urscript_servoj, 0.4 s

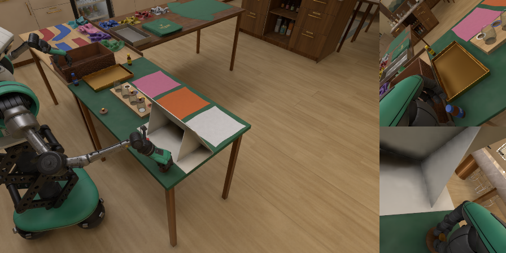R joints 6 60 19 79 43 -64 22, 463 -667 849, 0 -1 -100, 77 -64 0, 5, tips 15 33 124, 24 51 126, 7 56 125, -10 40 60, -21 40 54. L joints 15 62 8 142 56 -95 41, 404 271 992, 0 1 -100, -100 0 0, 41, tips 15 -19 124, 21 -75 125, 4 -75 125, -12 -76 122, -27 -78 110. Torso joints 232. Base. Camera 67 -1270 1792, 49 53 -69, 75 -67 2
servoj([0.1027, 1.0492, 0.3324, 1.3753, 0.7584, -1.1137, 0.3892]) # right
rq_move(241) # right
set_thumb([0.015, 0.033, 0.124]) # right
set_index([0.024, 0.051, 0.126]) # right
set_middle([0.007, 0.056, 0.125]) # right
set_ring([-0.010, 0.040, 0.060]) # right
set_little([-0.021, 0.040, 0.054]) # right
servoj([0.2571, 1.0852, 0.1438, 2.4800, 0.9736, -1.6557, 0.7118]) # left
rq_move(145) # left
set_thumb([0.015, -0.019, 0.124]) # left
set_index([0.021, -0.075, 0.125]) # left
set_middle([0.004, -0.075, 0.125]) # left
set_ring([-0.012, -0.076, 0.122]) # left
set_little([-0.027, -0.078, 0.110]) # left
set_torso([0.232])
set_base([0.000, 0.000, 0.0000])

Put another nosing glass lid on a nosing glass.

servoj([0.0974, 1.0888, 0.3849, 1.4196, 0.7870, -1.1905, 0.3897]) # right
rq_move(255) # right
set_thumb([0.016, 0.040, 0.123]) # right
set_index([0.023, 0.048, 0.125]) # right
set_middle([0.006, 0.051, 0.123]) # right
set_ring([-0.010, 0.041, 0.058]) # right
set_little([-0.021, 0.041, 0.053]) # right
servoj([0.2556, 1.0848, 0.1453, 2.4802, 0.9735, -1.6555, 0.7113]) # left
rq_move(144) # left
set_thumb([0.015, -0.018, 0.124]) # left
set_index([0.021, -0.074, 0.125]) # left
